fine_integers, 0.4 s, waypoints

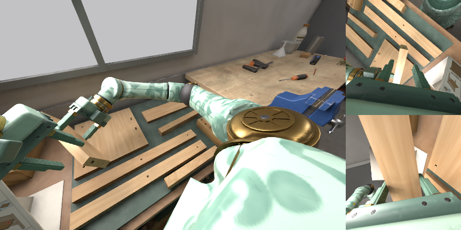R 568 -72 175, 0 93 -37, 0 -37 -93, 75. L 456 -45 224, -1 -36 -93, -1 93 -36, 50. Base. Head -56 42. Camera 176 -69 471, 41 -61 -67, -83 -56 0
56766,-7207,17486,-19491,-13,-29,7472,45585,-4544,22394,66,-30766,5726,4966,0,0,0,-9766,7389

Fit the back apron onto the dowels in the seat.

56752,-7267,17553,-19467,-13,-29,6445,44750,-7434,17757,149,-30886,5769,4966,-5,-7,2,-9758,7391
